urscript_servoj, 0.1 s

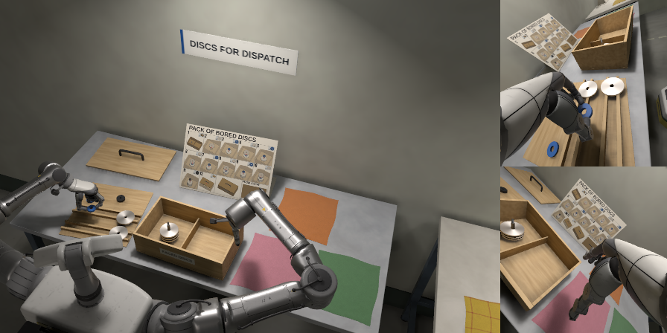R joints 68 74 -52 115 -107 69 -138, 575 -209 233, 0 0 -100, 95 30 0, 104, tips 9 -10 133, 25 112 135, 6 113 135, -11 113 131. L joints 27 75 -23 100 104 -67 -28, 574 426 99, -14 -11 -98, -63 78 0, 18, tips 16 -27 122, 18 -73 124, 7 -48 70, -11 -45 62. Torso joints 691. Base. Camera -433 -581 1539, 70 23 -68, 33 -95 2
servoj([1.1782, 1.2832, -0.9057, 2.0023, -1.8747, 1.2119, -2.4163]) # right
rq_move(0) # right
set_thumb([0.009, -0.010, 0.133]) # right
set_index([0.025, 0.112, 0.135]) # right
set_middle([0.006, 0.113, 0.135]) # right
set_ring([-0.011, 0.113, 0.131]) # right
servoj([0.4675, 1.3031, -0.3965, 1.7511, 1.8227, -1.1647, -0.4922]) # left
rq_move(211) # left
set_thumb([0.016, -0.027, 0.122]) # left
set_index([0.018, -0.073, 0.124]) # left
set_middle([0.007, -0.048, 0.070]) # left
set_ring([-0.011, -0.045, 0.062]) # left
set_torso([0.691])
set_base([0.000, 0.000, 0.0000])

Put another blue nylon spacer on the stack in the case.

servoj([0.4468, 1.3296, -0.4059, 1.8432, 1.7394, -1.0723, -0.2918]) # left
rq_move(248) # left
set_thumb([0.016, -0.031, 0.121]) # left
set_index([0.018, -0.069, 0.123]) # left
set_ring([-0.011, -0.045, 0.063]) # left
set_base([0.000, 0.000, 0.0002])
